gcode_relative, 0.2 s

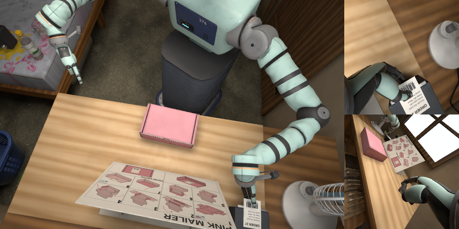R 546 -266 903, 17 12 -98, 49 85 19, 0, tips 27 66 80, 24 92 102, 4 34 54. L 507 540 837, 49 75 -45, 44 24 87, 28, tips 13 -19 105, 18 -60 105, 3 -60 105. Base. Camera 698 287 1600, -34 -20 -92, -61 79 5

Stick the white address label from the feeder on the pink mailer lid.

T2 G91 G1 X1.6 Y0.4 Z0.1 A0.0 B0.0 C0.0 S27.5
